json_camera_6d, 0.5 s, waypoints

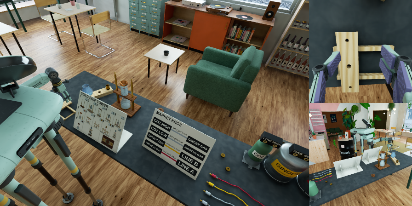R -725 -43 1380, 0 68 74, 81 43 -40, 74. Base. Camera 1073, 5 -72 -69
{"arm": {"position": [-0.725, -0.043, 1.380], "rotation": [0.585, -0.598, 0.548, 0.811, 0.430, -0.397], "gripper": 0.074}, "base": [0.000, 0.000, 0.000]}

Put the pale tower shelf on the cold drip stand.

{"arm": {"position": [-0.795, 0.018, 1.387], "rotation": [0.565, -0.552, 0.614, 0.824, 0.420, -0.381], "gripper": 0.074}, "base": [0.000, 0.000, 0.000]}
